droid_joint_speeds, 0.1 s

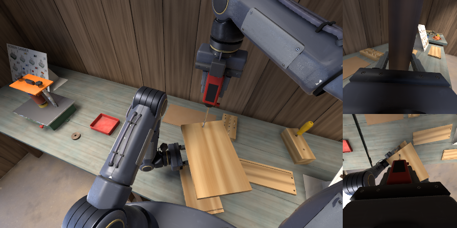R joints -38 26 2 66 -17 100 49, 422 -27 532, 1 0 -100, -17 -98 0, 42. L joints -14 77 -25 119 -62 -99 -8, 406 -23 172, 37 -93 -1, -93 -37 0, 60. Torso joints 589. Base. Head 12 49. Camera 49 16 840, 64 13 -76, 21 -98 0

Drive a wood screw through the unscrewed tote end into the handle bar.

[0.02, -0.05, -0.01, 0.24, 0.01, -0.19, 0.03, 0.71, 0.00, 0.00, 0.00, 0.00, 0.00, 0.00, 0.00, 0.55, 0.000, 0.000, 0.000, 0.00, 0.00, 0.00]
